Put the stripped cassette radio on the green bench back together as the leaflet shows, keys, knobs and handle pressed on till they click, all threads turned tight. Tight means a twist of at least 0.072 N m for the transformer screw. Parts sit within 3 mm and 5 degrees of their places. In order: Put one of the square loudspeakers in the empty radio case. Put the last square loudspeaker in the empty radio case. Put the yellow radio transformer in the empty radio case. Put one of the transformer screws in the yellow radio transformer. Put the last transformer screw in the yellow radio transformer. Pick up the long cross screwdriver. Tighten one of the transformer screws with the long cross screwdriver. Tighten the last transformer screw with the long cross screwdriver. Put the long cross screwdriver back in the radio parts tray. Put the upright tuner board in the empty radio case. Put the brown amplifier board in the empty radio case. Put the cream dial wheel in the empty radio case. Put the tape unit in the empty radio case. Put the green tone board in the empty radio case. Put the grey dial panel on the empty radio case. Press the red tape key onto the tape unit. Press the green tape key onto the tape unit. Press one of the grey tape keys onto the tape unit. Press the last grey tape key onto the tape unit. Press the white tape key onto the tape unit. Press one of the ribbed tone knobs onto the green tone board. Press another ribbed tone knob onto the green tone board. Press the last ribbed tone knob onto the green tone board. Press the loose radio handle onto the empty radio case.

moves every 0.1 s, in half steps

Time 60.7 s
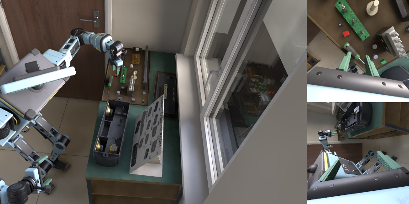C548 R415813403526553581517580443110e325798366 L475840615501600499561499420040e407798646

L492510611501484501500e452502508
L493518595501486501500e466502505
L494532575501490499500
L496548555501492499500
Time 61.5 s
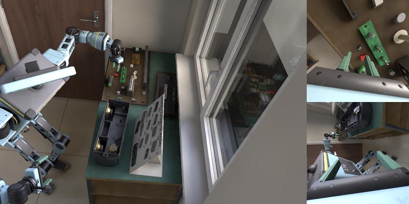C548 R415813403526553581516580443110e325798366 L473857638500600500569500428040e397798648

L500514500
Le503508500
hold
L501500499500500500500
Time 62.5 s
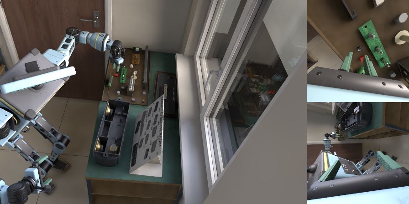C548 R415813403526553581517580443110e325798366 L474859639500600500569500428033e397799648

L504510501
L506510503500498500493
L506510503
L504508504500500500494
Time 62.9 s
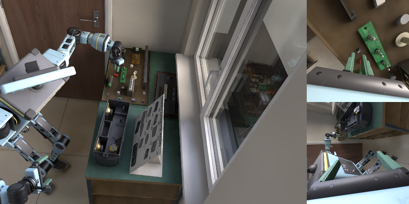C548 R415813403526553581516580443110e325798366 L475861639500600500570500428020e399798648

L504508504500500500500
L503510503
L503512500
L501510501
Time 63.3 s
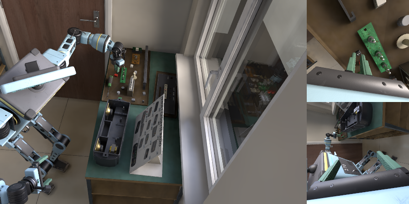C548 R415813403526553581517580443110e325798366 L476863640500600500570500428014e399798648

L500508500
L500506500
L500506500
L500506500
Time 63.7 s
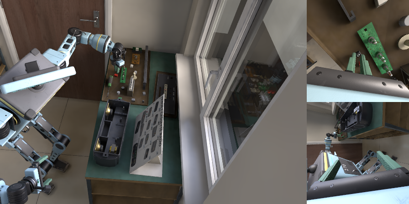C548 R415813403526553581517580443110e325798366 L476865640500600500570500428014e400798648

L500506500
L500500500
hold
hold
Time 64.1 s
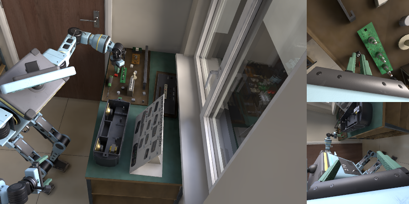C548 R415813403526553581516580443110e325798366 L476865640500600500570500428014e400798648

hold
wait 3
L501500499500500503486
hold
L500500500500500500500
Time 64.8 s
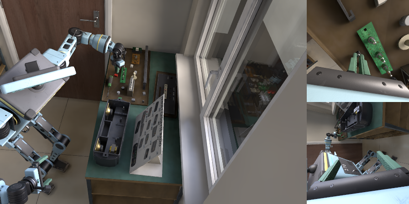C548 R415813403526553581516580443110e325798366 L476865639499600500570501428008e401798648

hold
hold
hold
L501482499
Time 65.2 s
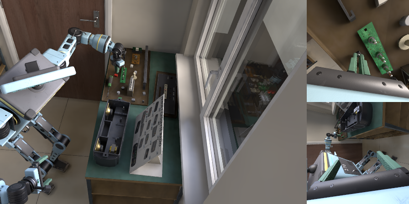C548 R415813403526553581516580443110e325798366 L476864640499600500570500428008e400798648

L501464499
L500448494500502500500
L502442486500506500500
L504446471500512500500
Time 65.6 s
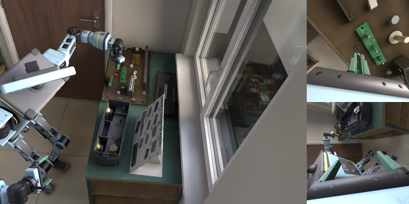C548 R415812403526553581517580443110e325798366 L476853637500600500568500426008e399797648

L503454454499518501500
L505464432499528501500e521506497
L506470412500536500500e531506495
L508470395500542500500e545500492
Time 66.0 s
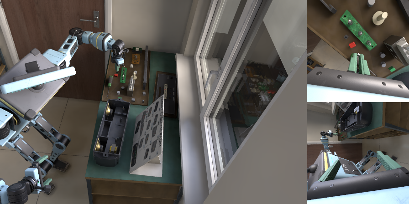C548 R415812403526553581517580443110e325798366 L477845621500600501549500413008e404798647

L509470385499548501500e559500488
L509470382499550501500
L509468382499548499500
L507470381497548500500
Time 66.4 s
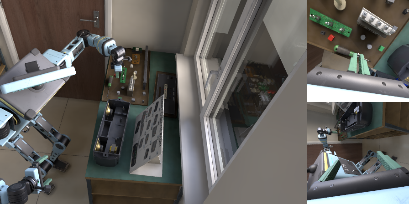C548 R415813403526553581516580443110e325798366 L479838596500600500514500401008e418797644

L509470382499548501500
L509472382499548501500
L507476381500550500500
Re499500499 L507480381500550500500e590488438
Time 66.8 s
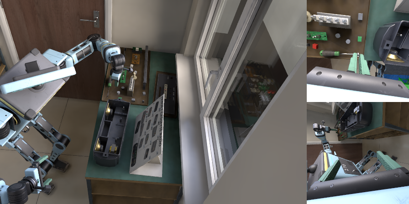C548 R415813403526553581516580442110e325798366 L481832570500600501477501403008e437796634

L507484381499548499500e585482431
L509488379499548499500
L507494378499550501500
L510498378499550501500
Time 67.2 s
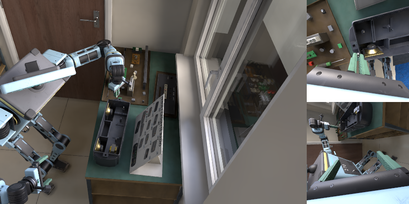C548 R415813403526553581516580442110e325798366 L482830543499600501443500418008e456793616

L510500378499548499500
L509506379499548499500
L507510381499548499500e545492398
L507512381499550499500
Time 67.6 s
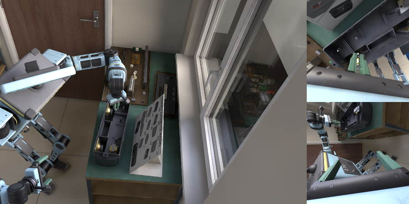C548 R415812403526553581517580442110e325797366 L484831517500600500417500444008e469793594

L509512379499550499500
L509516379500548500500
L509516379499548499500
L509516382499546499500
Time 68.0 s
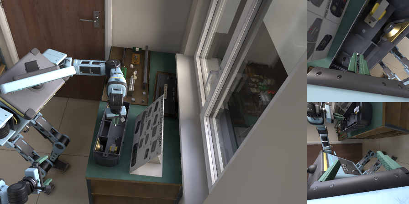C548 R415813403526553581516580442110e325797366 L486834493500600501403500474008e474793568

L509514388499546499500
L507516405499538499500
L506520427499530499500
L506530452499520499500
